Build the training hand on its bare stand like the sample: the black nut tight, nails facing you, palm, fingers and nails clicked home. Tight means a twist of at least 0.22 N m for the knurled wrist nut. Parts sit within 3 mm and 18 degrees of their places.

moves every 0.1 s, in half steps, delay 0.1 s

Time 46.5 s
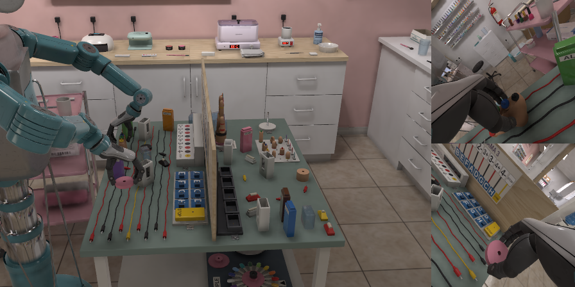C527 R430680546500600500597500525049t516512625i521576625m504576625e401602473 L400713683500600500599500514040t515481624i521425625m504426625e370624691

Lt500497500i500502500m500503500
L500500500t500495500i500504500m500505500
Li500504500m500505500
Lt500496500i500504500m500505500
Lt500501500i500504500m500505500
Li500504500m500505500
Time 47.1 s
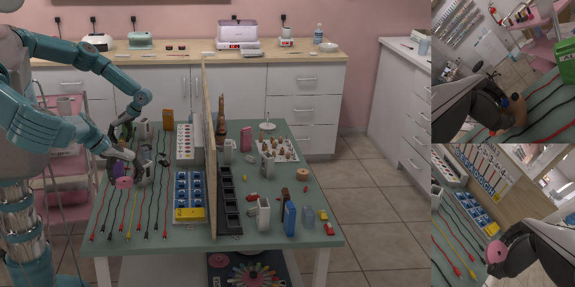C527 R430680546500600500597500525049t516512625i521576625m504576625e401602473 L400713683500600501599500514031t515477624i521430625m504431625e370624691

Li500504500m499500500
Li500504500m500499500
Li500504500
Lt501495499i500502499m500502499
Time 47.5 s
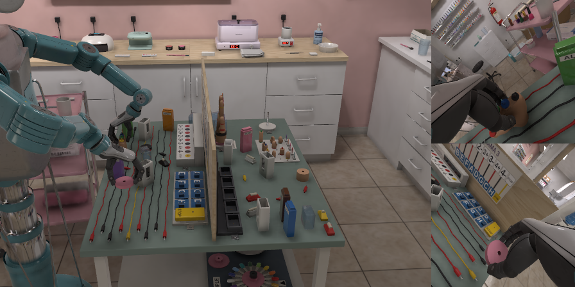C527 R430680546500600500597500525049t515512625i521576625m504576625e401602473 L400713683500600501599500514030t515478624i521434625m504433625e370624691

Lt501487498i499506498m500505499
Lt502480495i499510496m500507497
Lt502480495i499512496m500507498
Lt502480495i500513496m500507498
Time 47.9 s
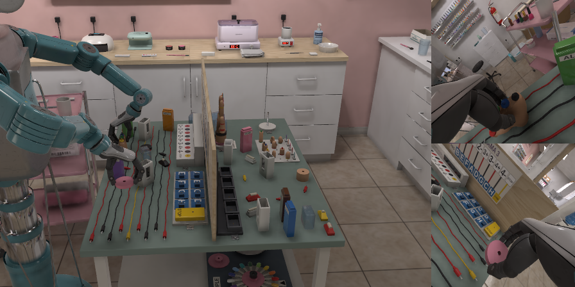C527 R430680546500600500597500525049t515512625i521576625m504576625e401602473 L400713683500600501599500514026t515476624i521436625m504435625e370624691

hold
Lt501480495
hold
hold
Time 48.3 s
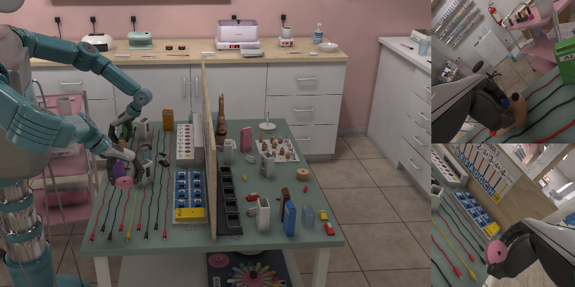C527 R430680546500600500597500525049t516512625i521576625m504576625e401602473 L400713683500600501599500514025t515475624i522436625m504436625e370624691

R498504520 L500484500
R494510543 L500464500
R493514566e555512567 L501442501500498500500e493458526
R491518580e561518586 L500428500500492500500
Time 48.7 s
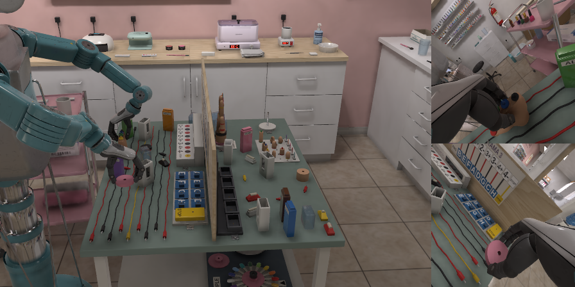C527 R429682552500600500597500525049t515512625i521576625m504576625e404604477 L400709683500600501599500514025t515475624i522436625m504435625e369622693

R490522593e560526601 L500434500500468500500
R488524601e552534607 L500452500499444501500
R488522607e542534612 L500466500499430501500
R488522607e531534613 L500470500499426499500
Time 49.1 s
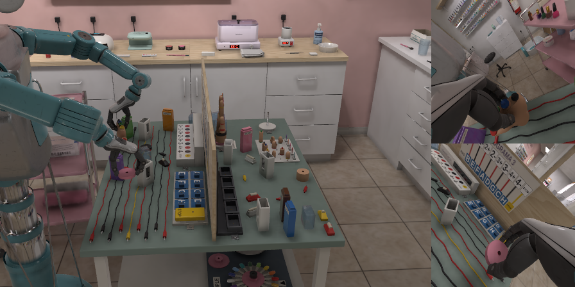C527 R427686572500600500597500525049t516512625i521576625m504576625e416608496 L400697683499600501591500541025t515475624i522436625m504435625e366615700

R488522604500500500500e520534611 L499474499499426499500
R488522601e509532604 L499476499500426500500
R490520593e502528595 L500478497499426501500
R491518580e496524580 L500478497500426500500m501508497
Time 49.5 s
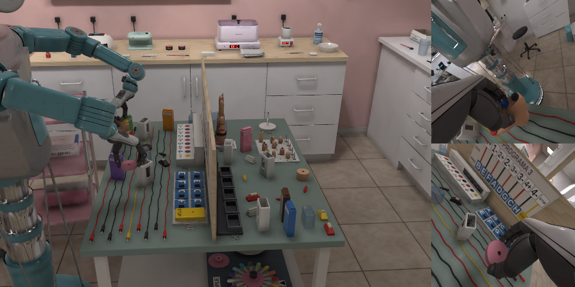C527 R425691593500600500597500525049t516512625i521576625m504576625e421615519 L400691683500600500557500582025t515475624i522436625m504435625e357613707

R492514560e494518561 L498480496500428500500
R494508543 L498478493499428499500
R499504523 L499480492499426499500
R499502507 L499482492500426500500
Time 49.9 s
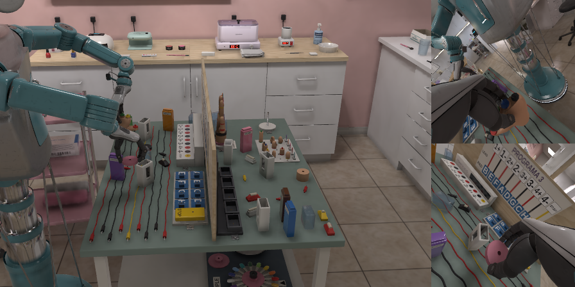C527 R424694605500600500597500525049t516512625i521576625m504576625e420619533 L400687682500600500508500600025t515475624i522436625m504435625e345610713

L499482489500426500500
L499484489500426500500
L499484489500426500500e447476512
L498486487500428500500e455476508
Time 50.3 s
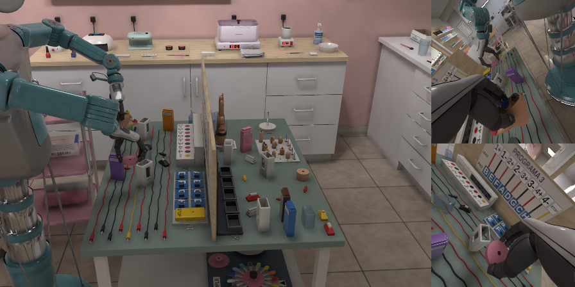C527 R424694606500600500597500525049t516512625i521576625m504576625e420620534 L400684680500600501456499590025t515475624i522436625m505435625e331607718

L499486486499434499500
L499488486499440499500
L499490486499442499500
L498492485499442501500
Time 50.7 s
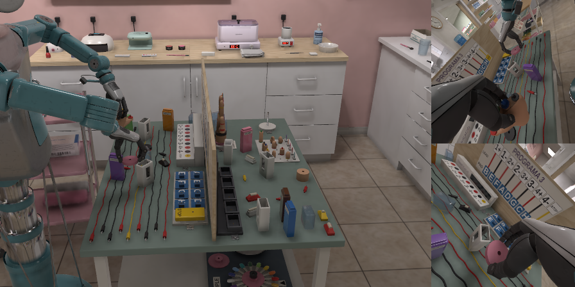C527 R424694606500600500597500525049t516512625i521576625m504576625e420620534 L400682676500600500418500557025t515475624i522436625m505435625e322603719

L499492483499442501500e484516500
L500492482500438500500
L499494480501432499500
L501492477501434499500
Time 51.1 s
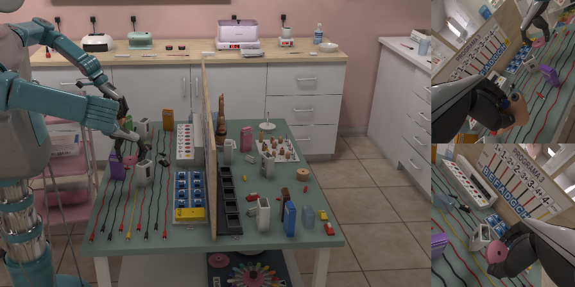C527 R424694606500600500597500525049t516512625i521576625m504576625e420620534 L399681673499600500403499522025t515475624i522436625m505435625e321605719

L501494477501438499500
Rt499509499i499495500 L502496480500450497500
L500498482499460499500
L499498489500476500500
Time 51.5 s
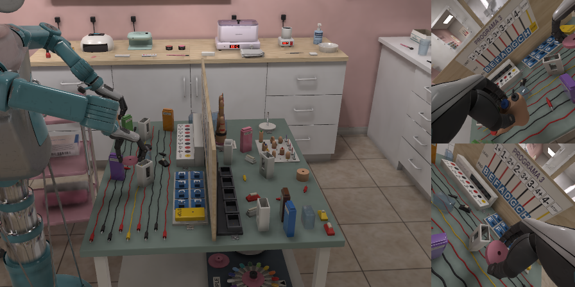C527 R424694605500600500597500525049t515512625i521576626m504576625e420620534 L399680669500600500402500482025t515475624i522436625m505435625e327611718

hold
Lt503480494i499512496m500508496
hold
hold
